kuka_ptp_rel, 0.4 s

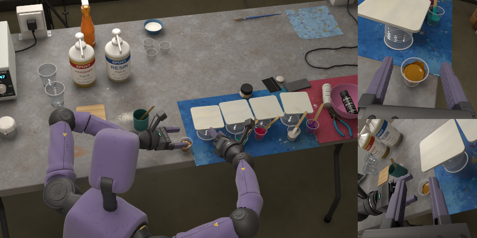R joints 139 47 -129 90 3 23 -37, 532 -84 919, 53 79 -31, 54 -60 -59, 28. L joints 124 43 -122 115 1 -29 -73, 512 34 835, 77 -56 -30, -58 -82 3, 60. Torso joints 142. Camera -482 -516 2250, 57 32 -76, 53 -84 4

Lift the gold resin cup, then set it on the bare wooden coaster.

R: PTP_REL {A1 0.17, A2 0.08, A3 -0.26, A4 0.44, A5 0.13, A6 -0.78, A7 0.45}
L: PTP_REL {A1 0.71, A2 -0.84, A3 -0.86, A4 0.44, A5 0.53, A6 -1.57, A7 -1.01}
